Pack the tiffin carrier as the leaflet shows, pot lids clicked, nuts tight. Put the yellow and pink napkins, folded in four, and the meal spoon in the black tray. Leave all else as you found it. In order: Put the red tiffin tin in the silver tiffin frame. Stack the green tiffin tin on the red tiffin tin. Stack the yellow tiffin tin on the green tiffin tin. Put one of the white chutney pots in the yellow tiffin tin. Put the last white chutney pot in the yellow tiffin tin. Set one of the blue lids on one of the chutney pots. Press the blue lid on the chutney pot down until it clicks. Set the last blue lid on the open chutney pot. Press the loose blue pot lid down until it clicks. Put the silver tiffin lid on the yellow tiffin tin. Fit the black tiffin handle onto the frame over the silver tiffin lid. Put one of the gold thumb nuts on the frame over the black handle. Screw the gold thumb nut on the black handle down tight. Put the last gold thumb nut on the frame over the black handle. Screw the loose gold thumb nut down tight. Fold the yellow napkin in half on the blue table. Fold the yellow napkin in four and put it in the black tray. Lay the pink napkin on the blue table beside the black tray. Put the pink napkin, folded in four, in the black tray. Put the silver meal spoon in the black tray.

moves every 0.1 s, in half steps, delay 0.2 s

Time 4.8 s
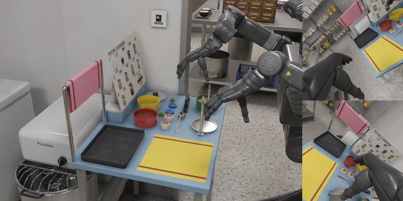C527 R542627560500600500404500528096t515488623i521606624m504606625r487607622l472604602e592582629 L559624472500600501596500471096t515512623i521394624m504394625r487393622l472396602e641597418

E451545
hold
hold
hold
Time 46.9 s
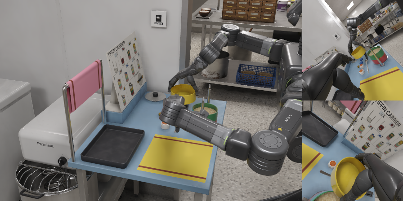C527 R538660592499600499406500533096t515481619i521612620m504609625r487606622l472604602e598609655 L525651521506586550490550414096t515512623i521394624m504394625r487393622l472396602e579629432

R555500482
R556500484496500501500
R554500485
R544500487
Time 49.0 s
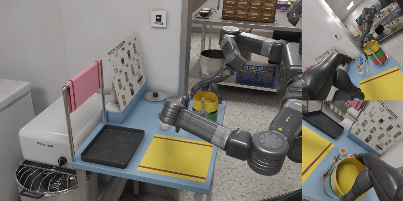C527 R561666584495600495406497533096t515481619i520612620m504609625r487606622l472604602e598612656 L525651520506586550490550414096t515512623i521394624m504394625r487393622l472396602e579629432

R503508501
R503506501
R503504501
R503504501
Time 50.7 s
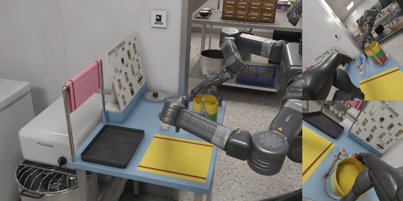C527 R561669584494600494406496533096t515477617i521615619m504612623r487609620l472606601e599614657 L525651520506586550490550414096t515512623i521394624m504394625r487393622l472396602e579629432

Rt498496497i500504497r500510493
Rt499501500r500507495l499504496
hold
Rt501501500r500502499
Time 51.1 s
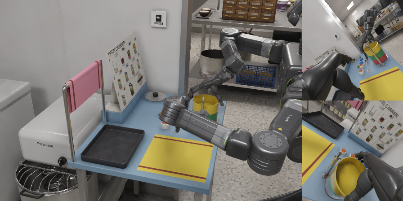C527 R561669584494600494406496533096t514471613i521621614m504622616r487620613l472617592e599614657 L525651520506586550490550414096t515512623i521394624m504394625r487393622l472396602e579629432

hold
hold
R503478501502500499500
R501456502503500497500
R501432502503500497500
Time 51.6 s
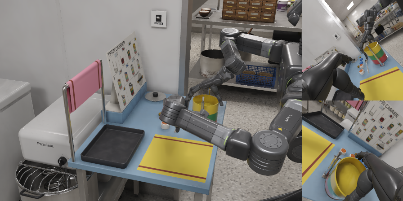C527 R561667584494600495406496533096t514473614i521621614m504622616r487622612l472617593e599613657 L525651521506586550490550414096t515512623i521394624m504394625r487393622l472396602e579629432

R502420499504500494500
R498416501506500493500
R489422500507500495500
R474440504505500496500
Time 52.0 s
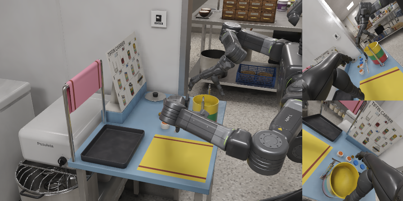C527 R561652584498600498406499533096t514473614i521621614m504622616r487622612l472617593e599603655 L525651520506586550490550414096t515512623i521394624m504394625r487393622l472396602e579629432

R457460504
R438482507
R426496508
R424504509
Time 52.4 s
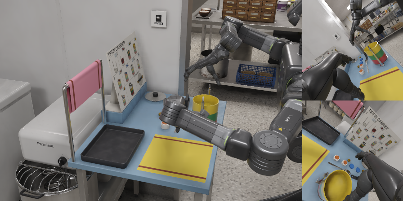C527 R552643584500600500406500533096t514473614i521621614m504622616r487622612l472617593e598599653 L525651520506586550490550414096t515512623i521394624m504394625r487393622l472396602e579629432

R434506507
R451504507
R467502504
R484500502
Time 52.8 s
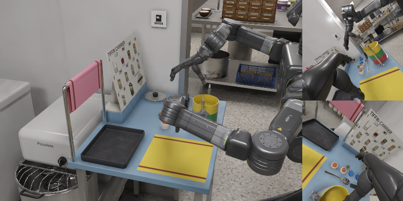C527 R538644586501600500406501533096t514473614i521621614m504622616r487622612l472617593e595601650 L525651520506586550490550414096t515512623i521394624m504394625r487393622l472396602e579629432

hold
hold
hold
Rt501500500m500499500
Rt501503503i501496504m500497502r500491503l500501499
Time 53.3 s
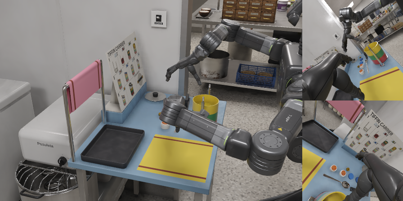C527 R535645586500600500406500533096t514473614i521621614m504622616r487622612l472617593e595601649 L525651520506586550490550414096t515512623i521394624m504394625r487393622l472396602e579629432

Rt503507505i502491507m501493505r500458505l501480512
Rt501512508i503487509m502488508r501426480l504444509
Rt502512507i502488507m502487508r502432456l507427482
Rr500464455l505445454
Rt499505502r501490476l502480460
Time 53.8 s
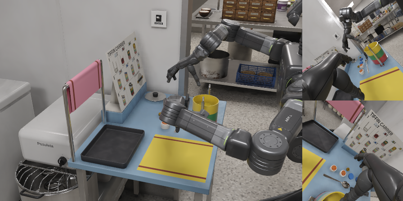C527 R535645586500600500406500533096t516481620i523611622m506613622r490561606l475576609e595601649 L525651520506586550490550414096t515512623i521394624m504394625r487393622l472396602e579629432

Rr501499494l500498480
Rt498501500r501500498
R494504502500496500500r500500495l501500497
R480514499500492500500r500500498
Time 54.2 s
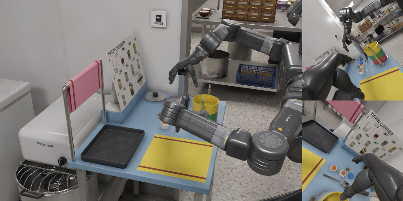C527 R535645586500600500406500533096t515488623i523604625m506606626r490540571l478539562e595601649 L525651520506586550490550414096t515512623i521394624m504394625r487393622l472396602e579629432

R462530496500486500500r500500498
R444544494500482500500r500500499
R438554497500478500500
R447558496499476503500
